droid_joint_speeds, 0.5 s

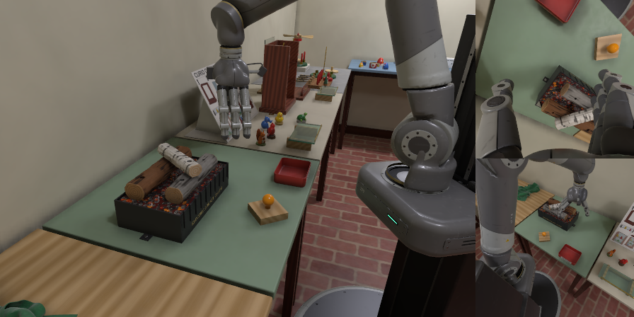R joints 48 13 11 103 -24 76 -147, 449 -308 204, 0 0 -100, 0 100 0, 152, tips 0 -92 176, 30 90 178, 0 90 178, -30 90 178. Torso joints 624. Base. Camera 619 625 528, -18 -89 -43, -98 19 2

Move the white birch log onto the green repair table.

[-0.04, -0.01, 0.00, -0.08, -0.04, 0.12, 0.11, 0.11, 0.000, 0.024, 0.000, 0.000, -0.024, 0.000, 0.000, -0.024, 0.000, 0.000, -0.024, 0.000, 0.000, 0.000, 0.000, -0.002]
